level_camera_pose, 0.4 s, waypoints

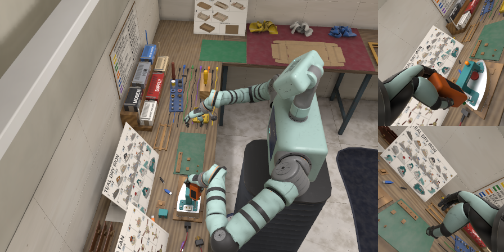R 11 1218 1117, 0 100 0, -100 0 9, 52, tips 13 7 105, 20 72 105, 5 72 106. L 10 1239 763, 1 100 -1, 88 -1 -47, 36, tips 12 -13 104, 20 -62 104, 6 -62 105. Base. Camera 1487, -1 74 67, 100 1 0
R503805529500600500400500509052t500500500i500500500m500500500 L503810441501600499588499453036t500500500i500500500m500500500 B500500500

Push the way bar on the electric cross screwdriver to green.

R502805529500600500400500509052 L503811441501600499588499453020t501473493i499511498m499514496
